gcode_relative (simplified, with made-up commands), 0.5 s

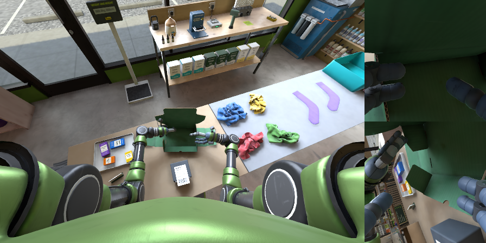R 422 -86 942, 17 86 -49, -10 -48 -87, 72, tips 0 -46 145, 12 44 147, -12 43 147. L 526 90 888, 56 -44 -70, -28 -90 34, 40, tips 0 29 130, 12 -28 130, -12 -27 131. Base. Head 0 60. Camera 97 0 1735, 50 0 -87, 0 -100 0

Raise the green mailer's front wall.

T1 G91 G1 X16.0 Y1.2 Z-2.1 A0.0 B0.0 C0.0 S73.2
T1 M100 (middle) 0.0 1.0 0.0
T2 G91 G1 X0.0 Y0.0 Z0.0 A0.0 B0.0 C0.0 S42.9
T2 M100 (middle) 0.0 -1.3 0.4
